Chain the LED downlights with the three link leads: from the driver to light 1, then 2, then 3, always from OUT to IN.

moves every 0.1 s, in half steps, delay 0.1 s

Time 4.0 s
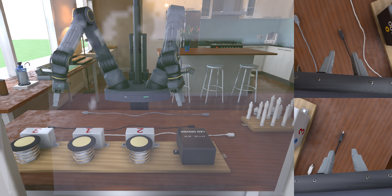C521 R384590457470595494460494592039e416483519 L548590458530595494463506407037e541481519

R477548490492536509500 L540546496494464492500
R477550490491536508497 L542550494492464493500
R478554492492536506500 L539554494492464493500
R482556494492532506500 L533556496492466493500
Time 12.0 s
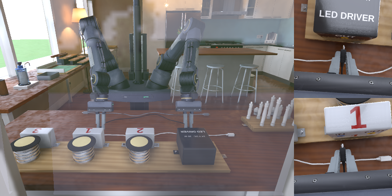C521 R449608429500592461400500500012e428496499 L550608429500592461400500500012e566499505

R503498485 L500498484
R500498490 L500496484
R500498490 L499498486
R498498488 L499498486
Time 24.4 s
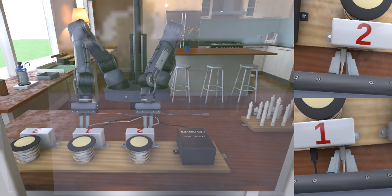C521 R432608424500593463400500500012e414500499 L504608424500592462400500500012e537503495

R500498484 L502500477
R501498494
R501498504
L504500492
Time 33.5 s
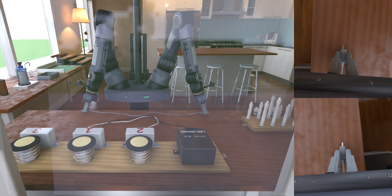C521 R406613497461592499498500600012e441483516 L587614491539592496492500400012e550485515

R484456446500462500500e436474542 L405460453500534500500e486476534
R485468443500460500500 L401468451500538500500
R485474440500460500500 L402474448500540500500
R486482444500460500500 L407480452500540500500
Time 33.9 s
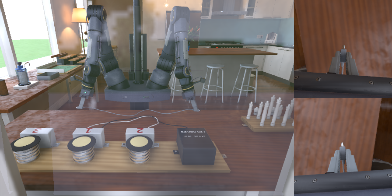C521 R403604484463592487467500595012e430479523 L566606479537592486464500407012e546481520

R487484446500460500500 L408484453500540500500
R487488446500460500500 L411486454500540500500
R489490445500460500500 L412486455498540501500
R490492444499460498500 L411488454498542501500
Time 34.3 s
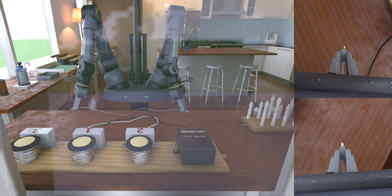C521 R401602474468592479444499583012e422479523 L549603471532592477442500419012e541481520

R490494446499460498500 L415490456500540500500
R490496446500458500500 L414490454500540500500
R490496446498460501500 L415492456501540502500
R490498446498460501500 L411494454501542502500
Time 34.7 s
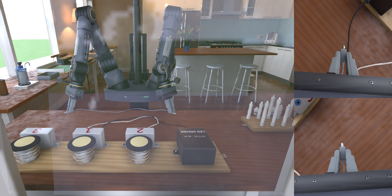C521 R399601462476592471423500564012e414482522 L531602461524592469421500439012e537482517

R490500446500460500500 L413496452498540501500
R492504445500460500500 L411496451498540501500
R492504445499458498500 L407498449498540501500
R492506442499458498500 L405502443500540500500
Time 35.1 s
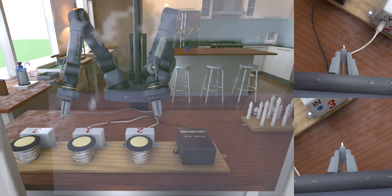C521 R396602450485592465408500539012e404487520 L512601450514592463406500465012e533487511

R491510441500460500500 L404506442500540500500
R494516435500460500500 L407514433498538501500e485552443
R495520437500462500500 L420522433498534501500
R496524447498470501500 L447530440498522501500
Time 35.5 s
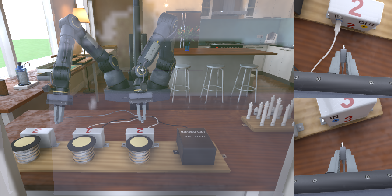C521 R394605437496592462401500511012e392497515 L492603437503592461400500492012e529497500

R498522463498484501500 L476528458498510501500
R502512480498492501500 L495516478
hold
L503498503
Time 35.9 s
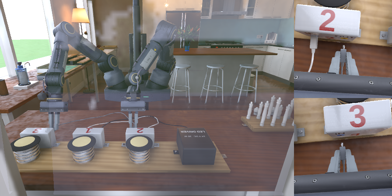C521 R394609430500592462400500500012e389503511 L487608429500592461400500500012e527502495

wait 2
R501498502
hold
R503496503 L504498502
hold
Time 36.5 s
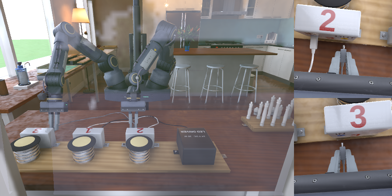C521 R394609430500592461400500500012e389503512 L487608429500592461400500499012e527502495

hold
L503500503
hold
R502496496 L502500499500502500500
R503496487 L500500490
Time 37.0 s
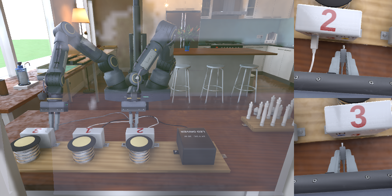C521 R394609430500592461400500500012e389503511 L487608429500592461400500500012e528502495

R503496482 L499500486
R502496483 L500498484
R503496487499500498500 L503498485500500500500
R502496490 L503498485
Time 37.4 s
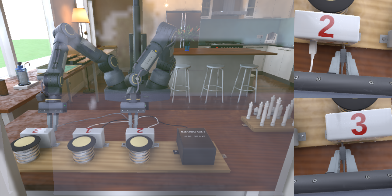C521 R394608426500592461400500500012e389504510 L487608426500592461400500500012e528504494

R502498490 L501500486
R503498487 L502500483
R502498483 L502500480
R502500480 L501500476
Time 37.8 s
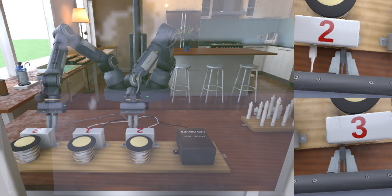C521 R394608425501593462400501500012e389506509 L487608424500593462400500500012e528506492

R502500477 L501500476
R501500473 L501500482
R501500473 L501500489
L502500499
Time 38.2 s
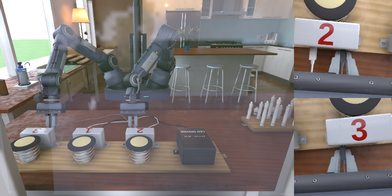C521 R394608424501593463400501500012e389507507 L487608423500593462400500500012e528507492

R501500486 L502500506
R500500497
R501500502
R503500503 L501500504
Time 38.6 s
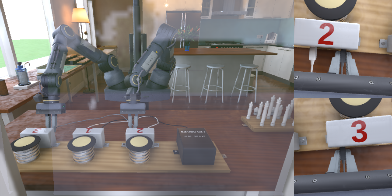C521 R394608424501592462400501500012e389506508 L487608423500592461400500500012e528506492

hold
hold
R503498500500500500520 L503500503502500499520
hold
hold
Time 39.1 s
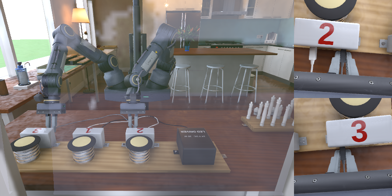C521 R394608424500592461400501500012e389506508 L487608423500592461400500500012e528506493

hold
hold
R501498502
hold
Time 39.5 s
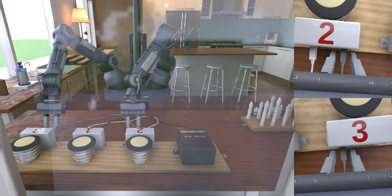C521 R394608424501592461400501500032e389506508 L487608424500592461400501500032e528506493

hold
R501482504 L501484502
R501464507500500500503 L502466506
R501440517 L502440519498500501503
R502424532500500500514 L501424533498500501514
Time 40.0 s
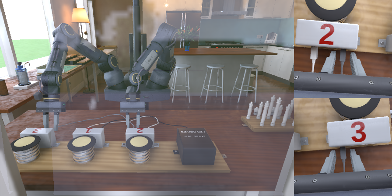C521 R394604424501592461400501500032e389502512 L487604424500592461400501500032e530502495

R503418549e501450561 L501418548
R502424563500500500522e503450570 L502426563500500500523
R501436571e507452572 L502438573
R502446573500500500504e511454571 L502446573503500500504
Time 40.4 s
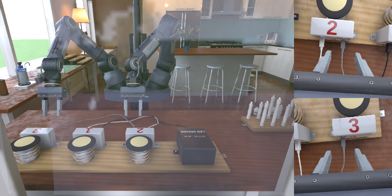C521 R394588435501592461400501500056e391491527 L487588435500592460400500501055e534490507

R502462560e510466556 L502462560
R503476542 L503476542500500500500
R502488522 L502490522
L502496509
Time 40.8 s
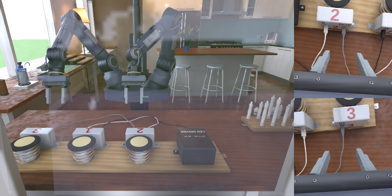C521 R394581446500592461400501500060e392485536 L487581446500592461400500501059e537485513

hold
hold
hold
hold
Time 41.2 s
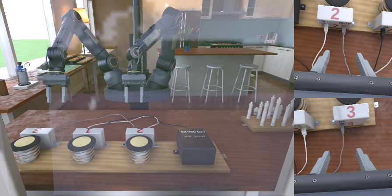C521 R394581446501592461400501500060e392485536 L487581446500592461400500501059e537485513

hold
hold
hold
hold
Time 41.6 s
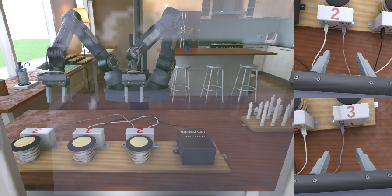C521 R394581446501592461400501500060e392485536 L487581446500592461400500501059e537485513

hold
hold
hold
hold
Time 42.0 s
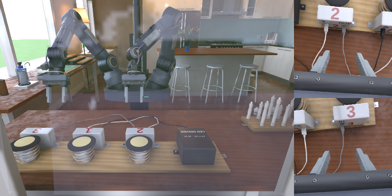C521 R394581446501592461400501500060e392485536 L487581446500592461400500501059e537485513

done
